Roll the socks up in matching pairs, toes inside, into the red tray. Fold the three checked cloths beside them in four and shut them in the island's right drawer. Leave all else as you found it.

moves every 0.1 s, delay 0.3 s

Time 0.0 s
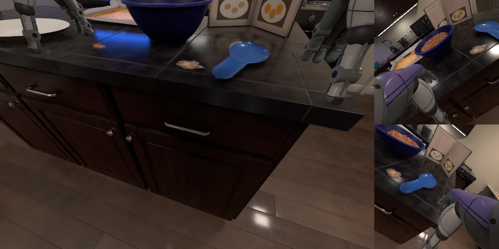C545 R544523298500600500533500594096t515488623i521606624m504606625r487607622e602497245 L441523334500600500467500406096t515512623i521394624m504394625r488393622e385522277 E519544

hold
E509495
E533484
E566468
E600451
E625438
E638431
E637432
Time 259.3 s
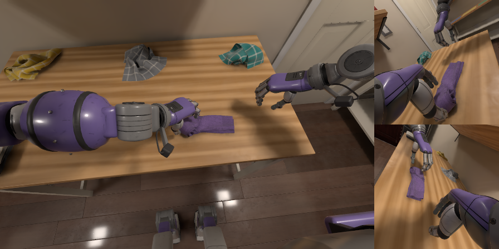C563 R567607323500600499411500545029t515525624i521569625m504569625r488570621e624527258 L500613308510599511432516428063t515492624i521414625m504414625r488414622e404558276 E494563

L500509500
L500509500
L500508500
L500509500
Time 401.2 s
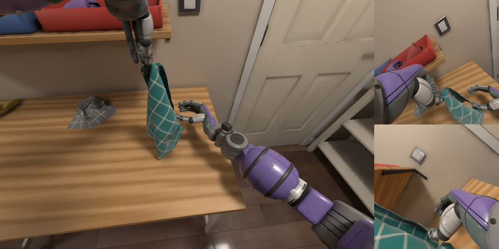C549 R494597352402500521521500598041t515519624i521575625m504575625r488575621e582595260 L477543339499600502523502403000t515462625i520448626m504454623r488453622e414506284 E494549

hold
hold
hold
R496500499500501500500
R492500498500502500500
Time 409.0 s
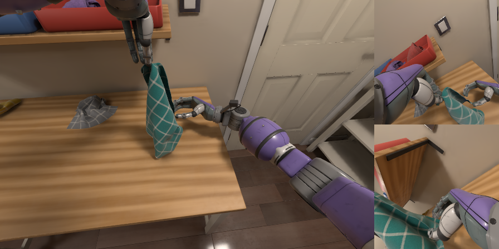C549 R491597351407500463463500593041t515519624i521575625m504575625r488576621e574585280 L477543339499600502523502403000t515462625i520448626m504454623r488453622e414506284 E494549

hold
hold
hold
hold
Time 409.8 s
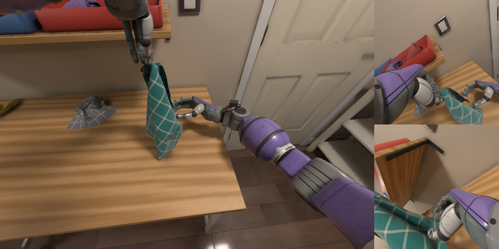C549 R491597351407500463463500593041t515519624i521575625m504575625r488576621e574585280 L477543339499600502523502403000t515462625i520448626m504454623r488453622e414506284 E494549

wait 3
R500496499
R500491498500501500500
R501488498500502500500e511496499
R501488499
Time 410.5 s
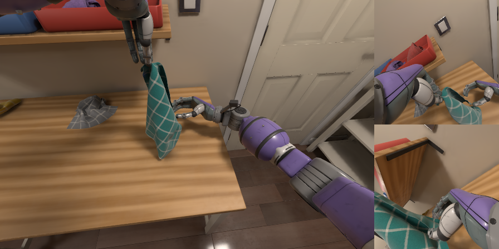C549 R491597351407500463463500593041t515519624i521575625m504575625r488576621e574585280 L477543339499600502523502403000t515462625i520448626m504454623r488453622e414506284 E494549

R501488499500502500500
R500489498
R498489498500502500500
R496488499500502500500
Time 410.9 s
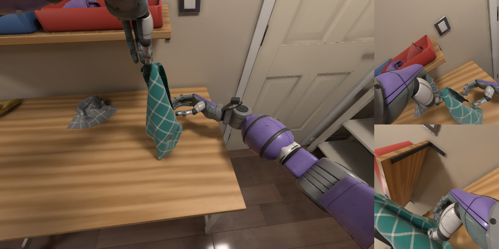C549 R491592351406500465465500594041t515519624i521575625m504575625r488576621e578584279 L477543339499600502523502403000t515462625i520448626m504454623r488453622e414506284 E494549

R495488499500502500500
R495488499500502500500
R493493500500503500500
R491497500500503500500
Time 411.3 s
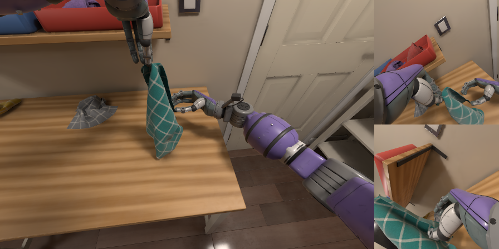C549 R490587350405500468468500595041t515519624i521575625m504575625r488576621e581583279 L477543339499600502523502403000t515462625i520448626m504454623r488453622e414506284 E494549

R489499500500502500500
R490500500500502500500
R493503501
R496506503
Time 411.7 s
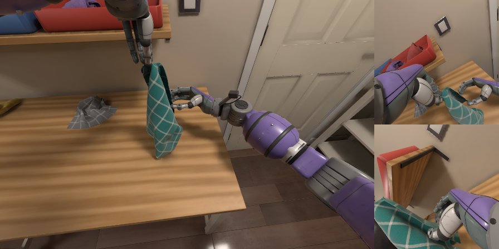C549 R487584350404500471471500596041t515519624i521575625m504575625r488576621e580583279 L477543339499600502523502403000t515462625i520448626m504454623r488453622e414506284 E494549

R497506505
R497506505
hold
hold
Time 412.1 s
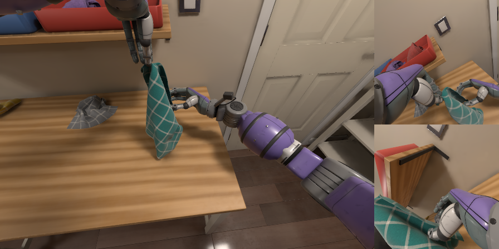C549 R484586351404500473473500596041t515519624i521575625m504575625r488576621e578584279 L477543339499600502523502403000t515462625i520448626m504454623r488453622e414506284 E494549

R500500500
hold
hold
R500503501500501500500
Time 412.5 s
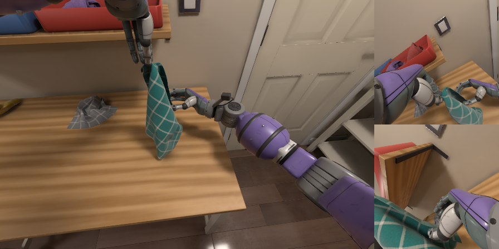C549 R484587352404500473473500596041t515519624i521575625m504575625r488576621e577584280 L477543339499600502523502403000t515462625i520448626m504454623r488453622e414506284 E494549

R500506502
R500509502500502500500
R500508503
R500508503500502500500
R500507503
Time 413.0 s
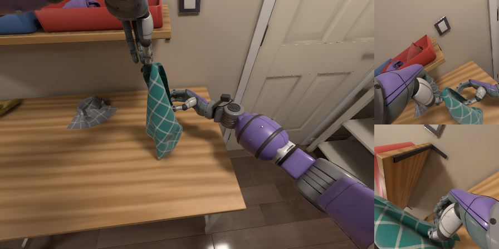C549 R484589353403500474474500597041t515519624i521575625m504575625r488576621e575585279 L477543339499600502523502403000t515462625i520448626m504454623r488453622e414506284 E494549

R501510502500503500500
R501511502500503500500
R501511501500504500500
R500509502500503500500
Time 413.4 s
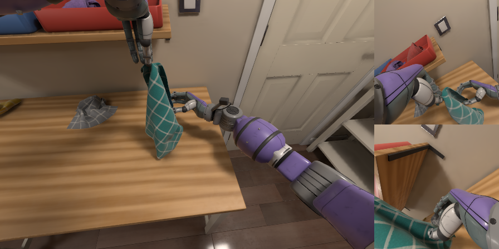C549 R484593354403500477477500597041t515519624i521575625m504575625r488576621e574587278 L477543339499600502523502403000t515462625i520448626m504454623r488453622e414506284 E494549

R500506501500502500500
hold
hold
R500500500
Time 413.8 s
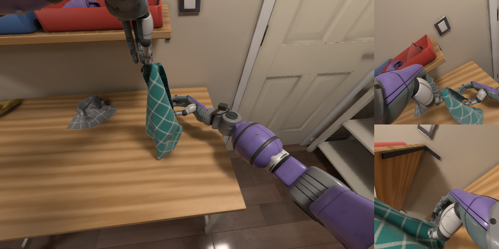C549 R484596355402500481481500598041t515519624i521575625m504575625r488576621e572589276 L477543339499600502523502403000t515462625i520448626m504454623r488453622e414506284 E494549

Rt500502500i500497500m500497500r500498500
R500500499t500505500i500495500m500495500r500496500
Ri500495500m500495500r500496500
R501500498i500495500m500495500r500496500e504498500
R501500498t500503500i500495500m500495500r500496500
R501500498i500495500m500495500r500496500
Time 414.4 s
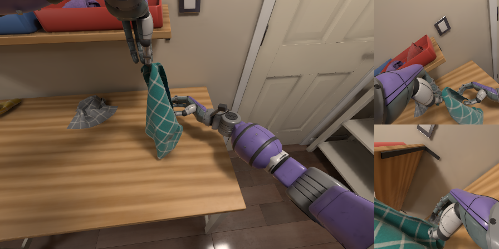C549 R484597355402500481481500598034t515522624i521571625m504571625r488573621e572589276 L477543339499600502523502403000t515462625i520448626m504454623r488453622e414506284 E494549

R500500498t500503500i500495500m500495500r500496500
R500500498t500503500i500495500m500495500r500496500
R500500498t499503500i500495500m500495500r500496500
R501500498t499504500i500495500m500495500r500496500
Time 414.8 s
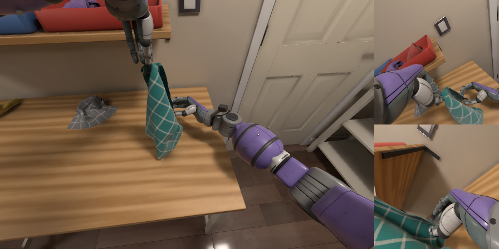C549 R484597354402500481481500598025t516525624i521565625m504565625r488568621e573589276 L477543339499600502523502403000t515462625i520448626m504454623r488453622e414506284 E494549

R501500498t500504500i500494500m500495500r500496500
R501500498t500504500i500494500m500495500r500496500
R501500498t500504501i500494500m500495500r500496500
R501500498t500504501i500494500m500495500r500496500
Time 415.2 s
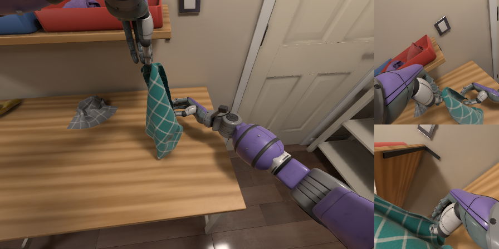C549 R484597353402500481481500598014t515529624i521559626m504559625r488562621e574589275 L477543339499600502523502403000t515462625i520448626m504454623r488453622e414506284 E494549

R500500498t500505500i500494499m500494500r500496500
R500500499t500507500i500494499m500494500r500496500
Rt500507500m500495500r500496500
Rt500507499r500496500
